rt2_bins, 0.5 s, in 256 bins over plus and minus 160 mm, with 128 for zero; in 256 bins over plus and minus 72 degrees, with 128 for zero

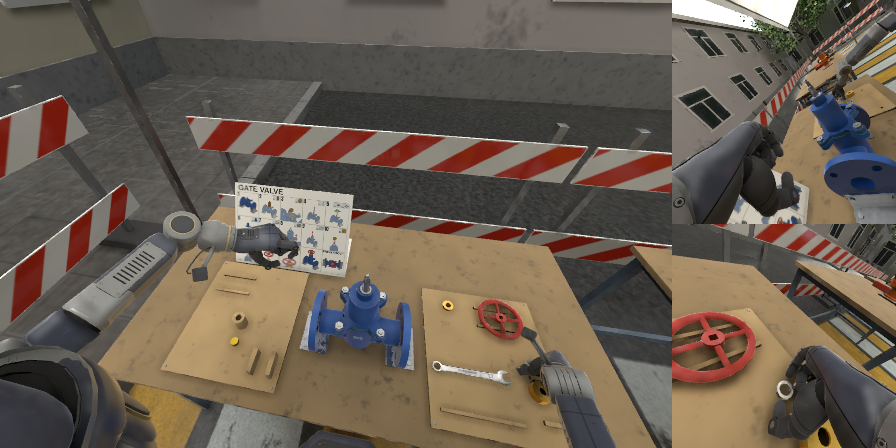R 434 -482 730, 21 12 -97, 50 -87 0, 22, tips 17 21 107, 17 73 107, 6 43 75, -10 40 66, -21 39 59. L 479 201 998, 17 -42 -89, -33 83 -45, 13, tips 18 -27 107, 17 -67 107, 6 -43 74, -10 -40 66, -22 -39 59. Base. Camera 113 14 1515, 70 12 -70, 17 -99 0

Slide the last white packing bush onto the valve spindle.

0 128 128 125 128 128 128 209 128 132 128 128 125 129 128 128 128 128 128 128 128 128 128 128 128 128 128 128 128 219 128 128 128 128 128 128 128 128 128 128 128 128 128 128 128 128 128 128
